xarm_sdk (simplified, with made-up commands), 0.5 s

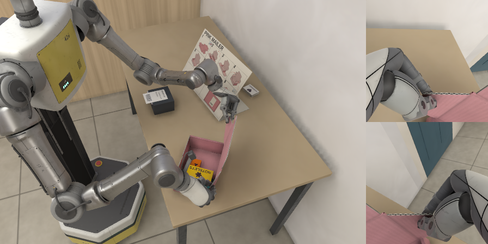R 698 -208 991, 26 66 -70, 72 -62 -32, 0, tips 17 43 133, 18 56 135, 7 49 67, -11 46 60. L 724 118 988, 14 -70 -70, -81 -49 32, 0, tips 17 -41 133, 19 -53 135, 7 -48 68, -12 -47 60. Base. Camera 706 -698 1884, -14 64 -75, 98 22 0
right.set_servo_cartesian([697.9, -207.9, 990.8, -155.6, -39.5, 33.4])
right.set_gripper_position(0)
right.move_thumb(17.4, 43.3, 133.0)
right.move_index(18.2, 55.7, 135.1)
right.move_middle(6.9, 48.8, 67.4)
right.move_ring(-10.8, 46.3, 59.9)
left.set_servo_cartesian([724.4, 118.3, 988.0, 155.5, -39.3, -42.6])
left.set_gripper_position(0)
left.move_thumb(17.1, -41.1, 133.0)
left.move_index(18.6, -53.3, 134.8)
left.move_middle(7.0, -48.4, 68.2)
left.move_ring(-11.5, -46.9, 60.1)
base.move(0.0, 0.0, 0.0)

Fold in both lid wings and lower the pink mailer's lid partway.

right.set_servo_cartesian([675.7, -182.9, 989.8, -153.5, -39.9, 7.9])
right.set_gripper_position(3)
right.move_thumb(21.5, 81.5, 111.9)
right.move_index(26.9, 16.7, 109.2)
right.move_middle(6.9, 48.7, 67.3)
right.move_ring(-10.8, 46.4, 59.8)
left.set_servo_cartesian([699.9, 97.5, 987.1, 153.6, -40.1, -17.5])
left.move_thumb(21.0, -78.7, 112.3)
left.move_index(27.7, -13.7, 108.5)
left.move_middle(7.0, -48.4, 68.1)
left.move_ring(-11.6, -47.0, 60.2)
base.move(0.1, 0.0, 0.0)
